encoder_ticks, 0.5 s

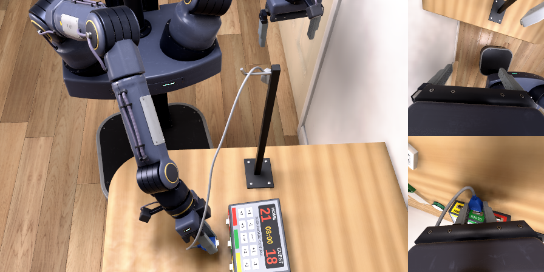R joints -35 74 -35 65 64 30 67, 672 73 834, 43 42 -80, -90 16 -40, 31. L joints 4 -9 -2 105 -20 82 -4, 318 334 1094, 0 0 -100, 0 -100 0, 110. Torso joints 496. Camera 1074 -33 1845, -56 12 -82, 22 98 0
1655,2889,1648,2793,2774,2390,2814,31,2094,1948,2021,3244,1815,2980,2004,110,496

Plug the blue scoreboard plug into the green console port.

1656,2890,1647,2792,2774,2392,2815,0,2094,1948,2021,3243,1815,2980,2004,110,496
